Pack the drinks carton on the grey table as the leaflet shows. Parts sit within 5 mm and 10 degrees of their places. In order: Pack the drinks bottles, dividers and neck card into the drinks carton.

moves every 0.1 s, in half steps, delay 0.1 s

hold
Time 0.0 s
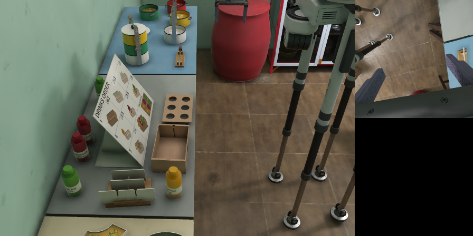C541 R551686622501600500400501508110e626649667

Re495510505
Re485526513
hold
hold
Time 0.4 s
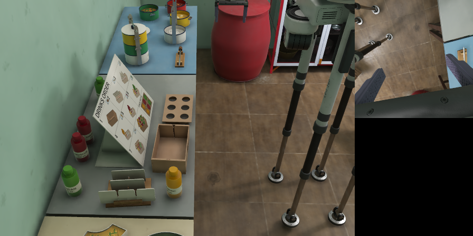C541 R551686622500600500400500508110e625652668

hold
B502501500
B510507500
B523516500
B535525500
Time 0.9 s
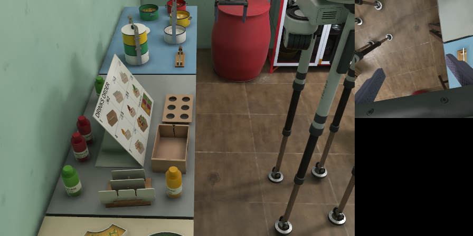C541 R550686621500600500400500508110e623652667

B544530501
B547532501
B544530500
B537526500
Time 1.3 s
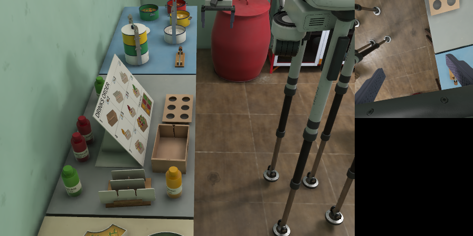C541 R533686607500600500400500508110e606652654

B526518500
B513509500
hold
hold
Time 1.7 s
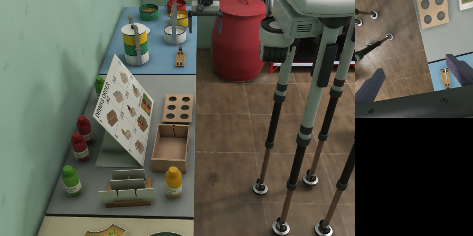C541 R521687598501600500400501508110e595652645

hold
hold
hold
hold
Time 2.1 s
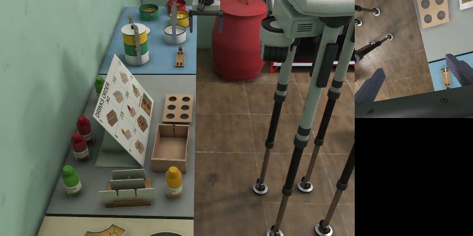C541 R522686598501600500400501508110e595652645

R495506485500504502460
R486512468497508503460
R478518450495512503460
R473522435495516505500
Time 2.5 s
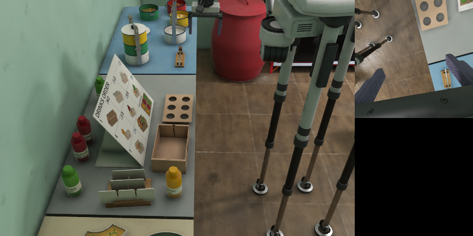C541 R521688595499600499401499511110e594652645

R466528419492520507460e441492498
R460532410492522509460e420508501
R457534403492524510461e402524501
R456536401490524510500e402516491
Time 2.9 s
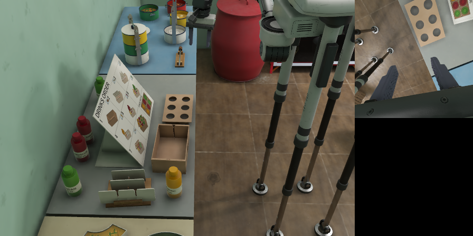C541 R514693579495600495403496525053e581650644

R456536401490524508500e397516482
R458534401490526508500e397512474
R458534401490526510500e395520467
R458534401492524510500e401508458
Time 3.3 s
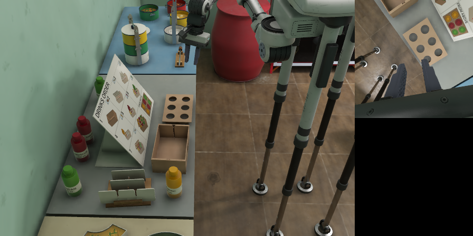C541 R505701558487599491410492542028e559653640

R458536401492524510500e400512450
R455534403492524510500e400516442
R455534403490524508500e410506434
R455534403490526508500e420494426
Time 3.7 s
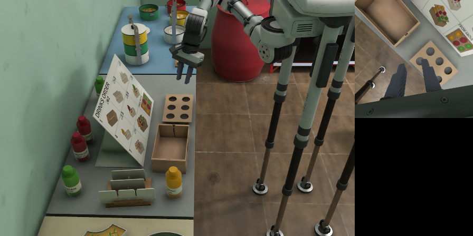C541 R496709536478597488419489558028e537656630

R455534403492526510500e423496420
R455532403492526510500e418526417
R455534403492524510500e422534414
R455536404492524510500e435524412
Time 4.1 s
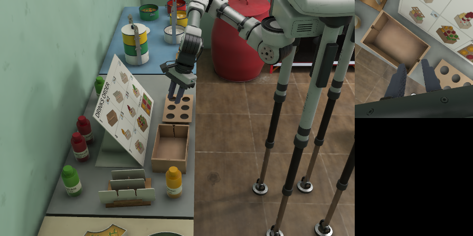C541 R487716515470595487433489573028e519657612

R455534404492526510500
R457534405492526509500
R455534404492524509500
R455534404492524510500
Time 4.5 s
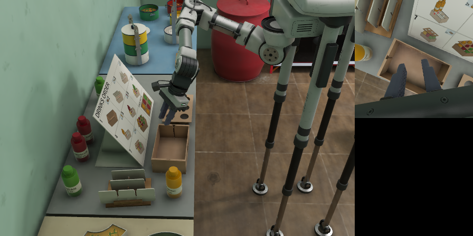C541 R478724494462592488448490585028e507661592

R455534404492526510500
R457534407492526510500
R455534406492526510500
R455534406492526509500
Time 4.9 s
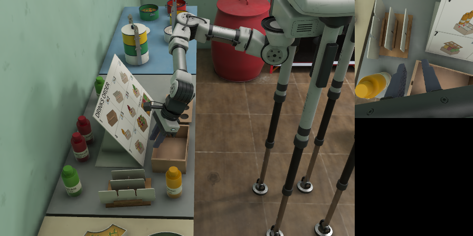C541 R470731474454588490465492593028e500666569

R457534407492524509500
R456534411492524510500
R459530422492522509500
R467526434492518507500
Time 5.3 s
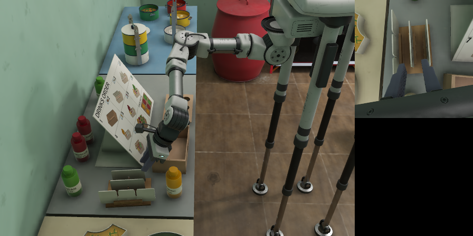C541 R461738453447585494483496598028e500674546

R474518449494514507500
R479514465497510505500
R487506483
hold
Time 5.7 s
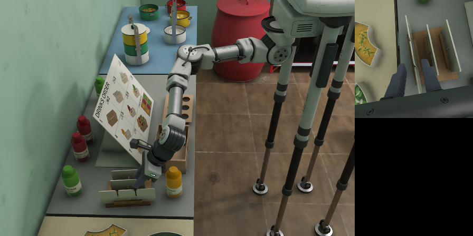C541 R456743441443582496493500600028e503679532

R498500502
hold
R498502502
R493508503500502500500
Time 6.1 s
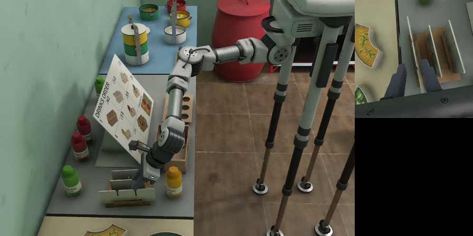C541 R455743441443582496494500600028e503680531

R485516503
R479526502
R473534500
R471538500
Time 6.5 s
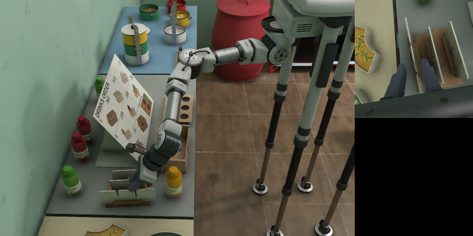C541 R452747441443582497495500600028e503682530

R471538500
R475532501
R482526500
R488516499
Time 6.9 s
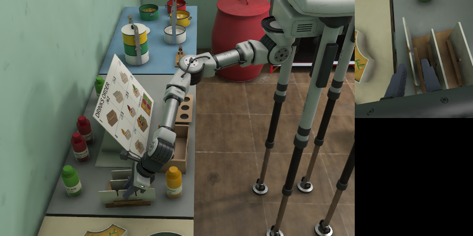C541 R446755441443582497495500600028e504687528

R494512499
hold
hold
R500500500500500500472
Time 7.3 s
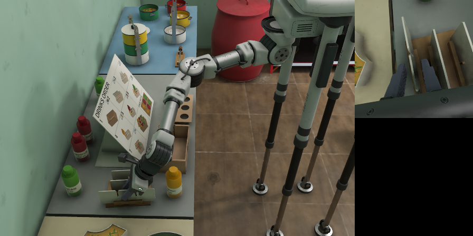C541 R445757441443582497495500600028e505689527

hold
hold
hold
hold
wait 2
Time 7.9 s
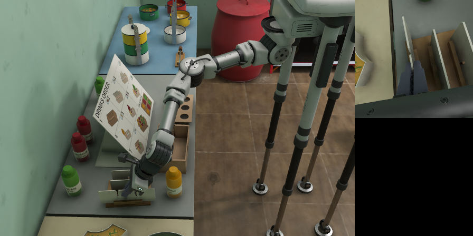C541 R445757441443582497495500600002e505689527

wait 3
R500490500
R500478500
R500462502
R501448504500496500500
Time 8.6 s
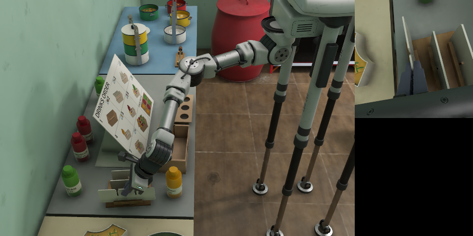C541 R445755441443582497495500600002e504688527

R506436509500492500500
R512432519500486500500
R518434528500478500500
R523440536500472500500
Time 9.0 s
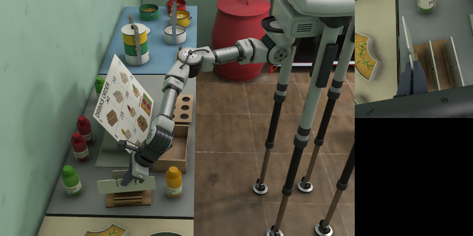C541 R446742443443582493489500599002e502680533

R528446541500468500500
R532450544500464500500
R533452546500464500500
R533452548500464498500
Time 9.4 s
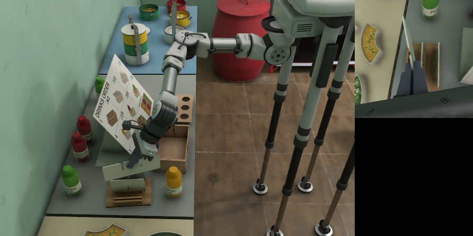C541 R452730452446582480466500594002e499672552

R533454548500462498500
R533456548500462500500
R533462548500464500500
R535474548500464500500
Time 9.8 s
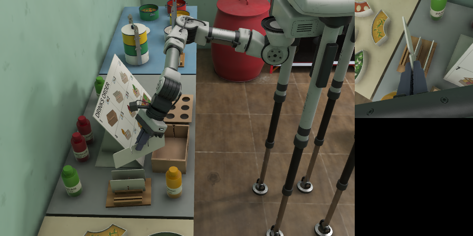C541 R459720462453582466442500581002e500667571

R535492548500462500500
R536508551500462498500
R536524553500464498500
R536536553500464500500
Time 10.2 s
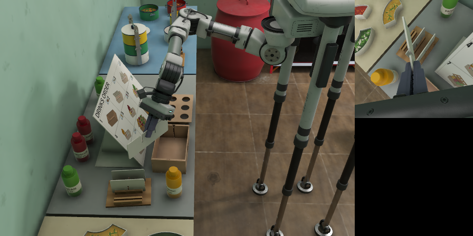C541 R467718473464582455422500562002e504668588

R538542553500464500500
R538542553502464500500
R538542553502462500500
R538542553500462498500
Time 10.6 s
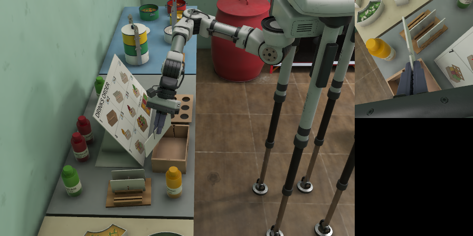C541 R475726484477582447408500540002e509676603

R535538548500468498500
R530532541500472500500
R522524531500478500500
R515518524500484500500
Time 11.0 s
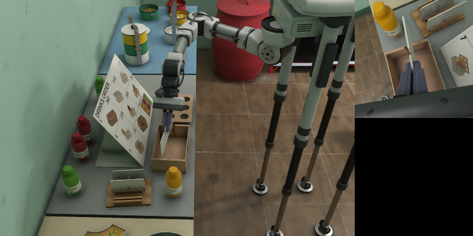C541 R482734494491582443401500516002e515684614

R510510512502492500500
hold
hold
hold
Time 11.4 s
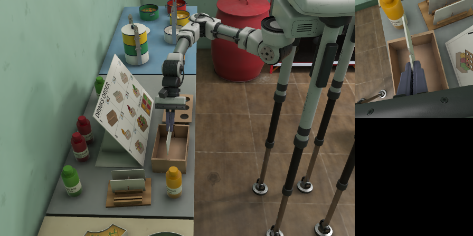C541 R485736498495582443400500509002e517686617

R500506502
R500514502
R502524500
R502530500
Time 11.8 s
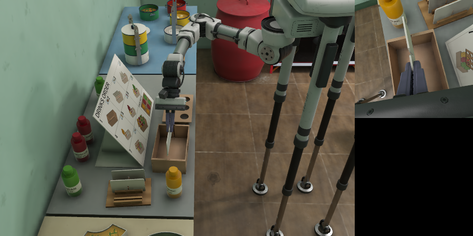C541 R485737498495582443400500509002e517687617

R502538500
R500544500500498500500
R500554500
R498556500500500500500
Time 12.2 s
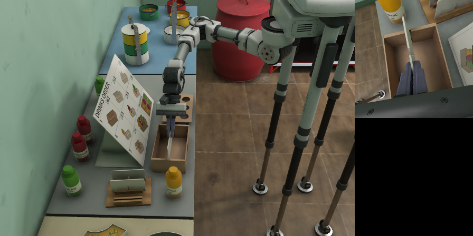C541 R485745498495582443400500508002e517691617

R500550500
R500540500
R500528500
R500516500
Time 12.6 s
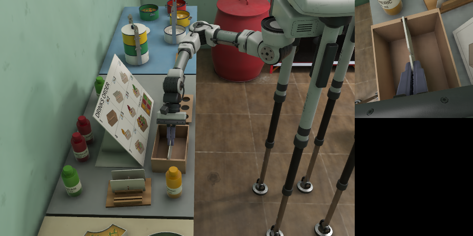C541 R485756498495582443400500508002e517697616

R500506500
hold
hold
R500500500500500500516
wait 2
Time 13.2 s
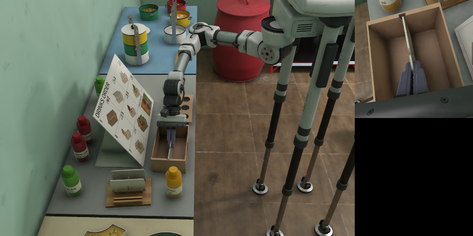C541 R485758498495582443400500508002e517698616

hold
hold
hold
R500496502
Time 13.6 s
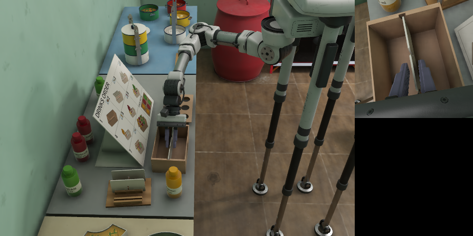C541 R485758498495582443400500508018e517698616

R501486504
R502474502500504500500
R500466498500508500500
R503462488498512500510
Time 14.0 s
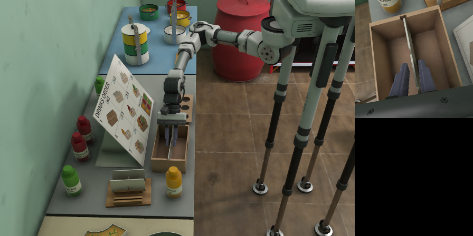C541 R485755498495582443400500509018e517696617

R504462480498520502500
R504464470500526502500
R506468460500532500500
R506472454498536502500
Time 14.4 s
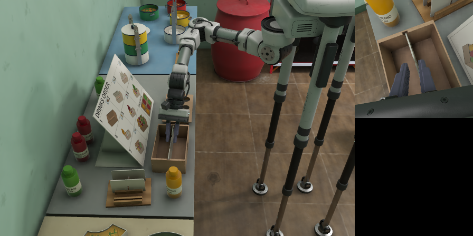C541 R486747494486581444403499523022e515691615

R504472452498538502500
R506472454498540502500
R506474454498540502500
R504476454498538502500
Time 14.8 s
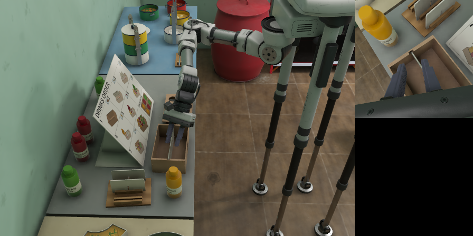C541 R487741485470581449413499549028e509689605

R499480457498538500500
R490486463498540500500
R480494467498540502500
R469502471500538502500
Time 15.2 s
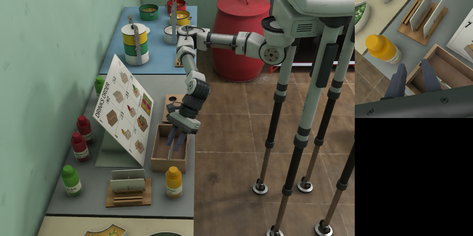C541 R486737476457580458430499571028e502688590

R460510477500538502500
R453514482498538502500
R451516481498538502500
R451516481500538502500
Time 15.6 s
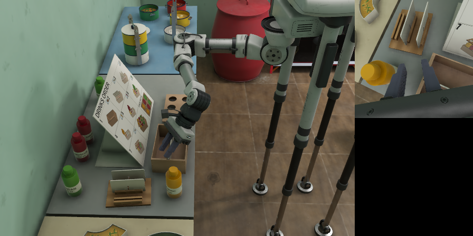C541 R478738470445579472453499588028e499690577

R451516481500538502500
R454514484498536502500
R460512487498530500500
R470510489500524500500
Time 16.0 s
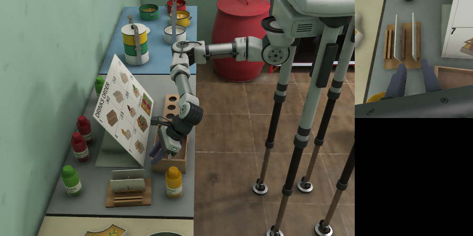C541 R468742466439578487479500598028e498692564

R477508493500518502500
R485504495500512502500
hold
hold
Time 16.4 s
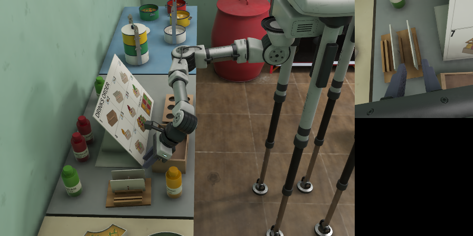C541 R462743464437578496494500600028e498693557

R500500500
hold
R496504499
R492512498
R484522499
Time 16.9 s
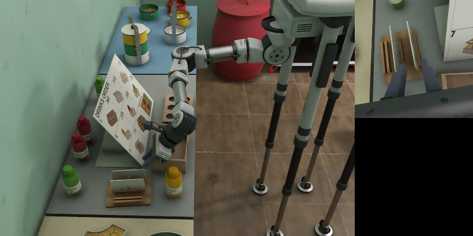C541 R462744464437578496494500600028e498694557

R476530499
R470536498
R472538498
R474534498
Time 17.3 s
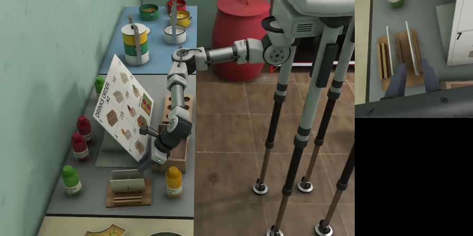C541 R457750464437578496494500600028e498696556

R478528499
R484520501
R490514500
R494508499
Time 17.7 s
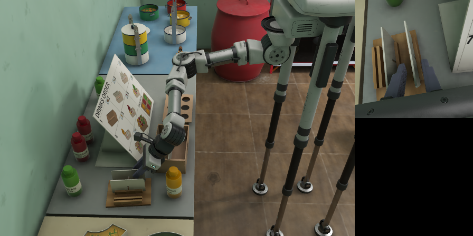C541 R452756463437578496494500600028e499699555

hold
hold
R500498500500500500472
hold
hold
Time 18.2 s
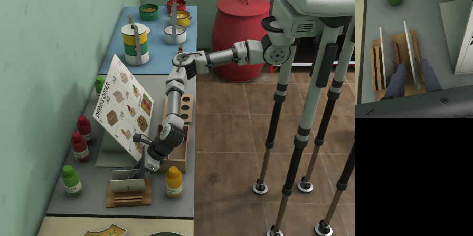C541 R451757463437578496494500600028e499700555

hold
hold
hold
hold
hold
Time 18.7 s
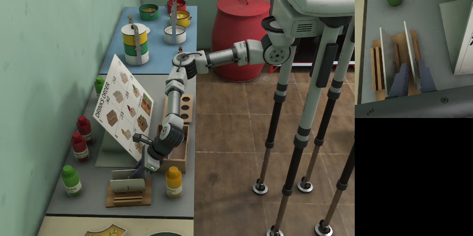C541 R451757463437578496494500600011e499700555

hold
hold
R500492500
R500478500
R502462502
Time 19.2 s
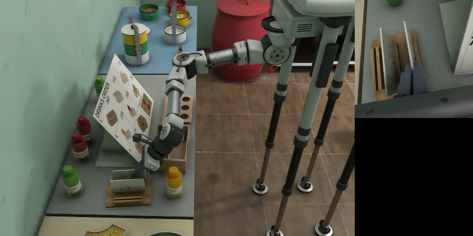C541 R451756463437578496494500600002e499699555

R507448508
R515438517
R524434530500502500500e496462530
R540436543500506500500e497462542
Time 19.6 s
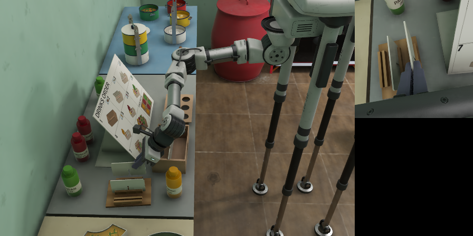C541 R453746465437578496494500600002e498694557

R551442556500506500500
R560454566500506500500
R563462571500508498500
R566476573502508498500
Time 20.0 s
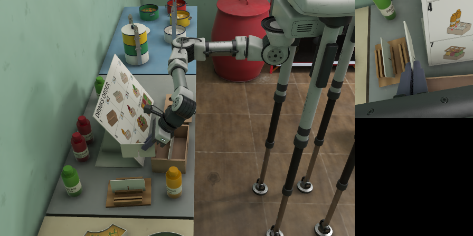C541 R463733477437577498497501600002e498688568

R568490574502508500500
R570508576500508500500e512468558
R568520576500508498500e514448558
R563524569500506498500e515454544
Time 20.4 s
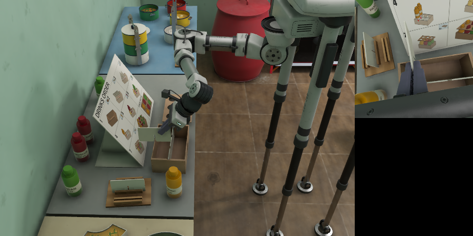C541 R477731492437577502503500600002e500684581

R555524559500506498500e513482535
R541520546e511496527
R530516533500504500500e508484520
R515508517e505484505
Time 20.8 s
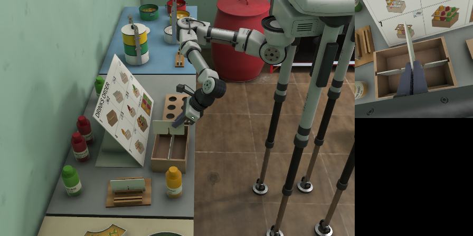C541 R489735506437578504507500600002e502678590

R505502505e502490502
Re500498500
hold
R500502500
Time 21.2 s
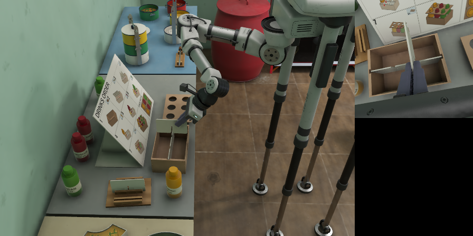C541 R491736508437578505508500600002e503676591

R500506500
R498514502502500498500
R498522502
R498530500
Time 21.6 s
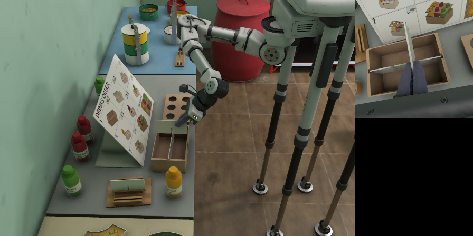C541 R491738508437578505508500600002e503676591

R500538500
R500546500
R500552500
R500556500
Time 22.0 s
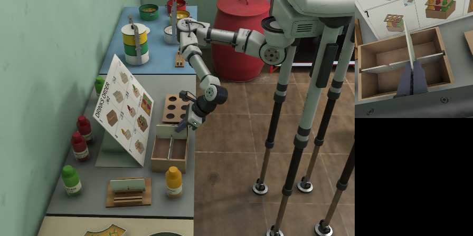C541 R491746508438578506508499600002e502681590

R500550500
R500540500
R500526500
R502516500
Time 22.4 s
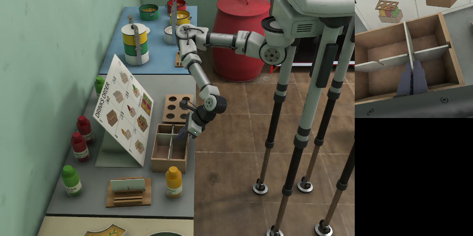C541 R490756508438578506508499600002e502686588

hold
hold
hold
hold
